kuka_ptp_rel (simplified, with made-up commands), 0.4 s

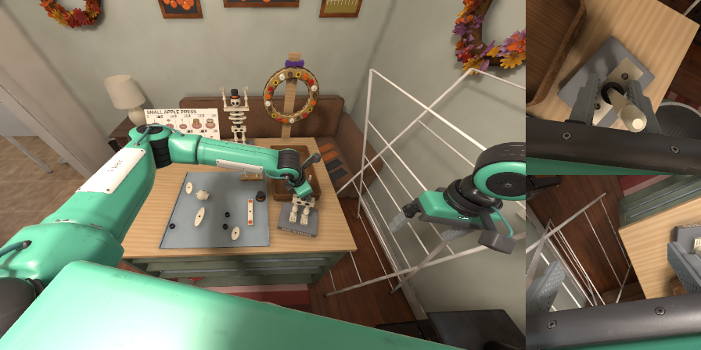R joints -23 123 19 136 107 -64 54, 389 -325 345, 0 0 -100, 0 100 0, 110. L joints 81 21 -98 104 -114 57 29, 557 -72 210, 24 -40 -89, -86 -50 0, 30. Torso joints 730. Base. Head 11 47. Camera 134 13 747, 67 13 -73, 19 -98 0

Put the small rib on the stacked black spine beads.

R: PTP_REL {A1 -0.01, A2 0.04, A3 0.04, A4 -0.01, A5 0.05, A6 -0.01, A7 0.00}
L: PTP_REL {A1 2.98, A2 5.63, A3 2.04, A4 5.99, A5 5.70, A6 1.29, A7 -6.22}
